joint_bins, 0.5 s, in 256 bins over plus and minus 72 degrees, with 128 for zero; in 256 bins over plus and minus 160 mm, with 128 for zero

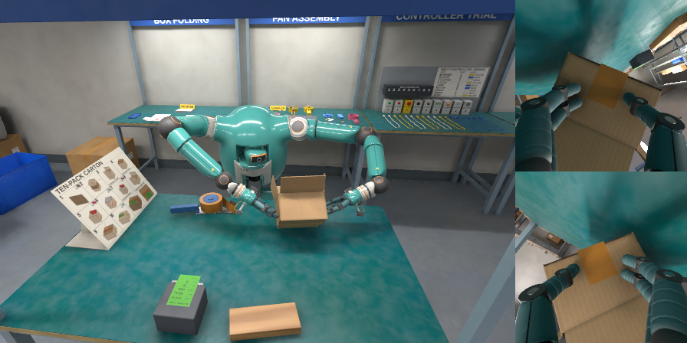R joints 131 48 -120 102 61 8 -84, 539 89 120, 19 82 -54, -87 -11 -48, 60, tips 0 -40 146, 12 38 146, -12 37 146. L joints 63 91 -55 86 -12 62 -43, 524 303 123, 19 -90 -39, 88 -2 48, 60, tips 0 41 145, 12 -37 147, -12 -36 146. Torso joints 386. Base. Camera 1409 44 765, -89 -1 -46, -1 100 -1

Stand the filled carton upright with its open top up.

141 124 107 134 130 146 163 122 128 130 128 128 128 128 128 128 128 141 119 119 119 117 148 161 121 128 126 128 128 128 128 128 126 128 128 128 128 128
